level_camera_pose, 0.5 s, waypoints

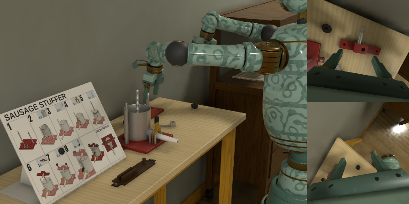R 224 532 2275, -25 96 8, 92 21 34, 71. L -9 620 1977, -11 98 19, 45 -12 88, 84. Base. Camera 727, 0 31 95, 100 0 0
R556633819475596508592521534071 L498655744489598519545488588084 B500500500

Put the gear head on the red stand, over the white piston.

L498664750491600504546500589084
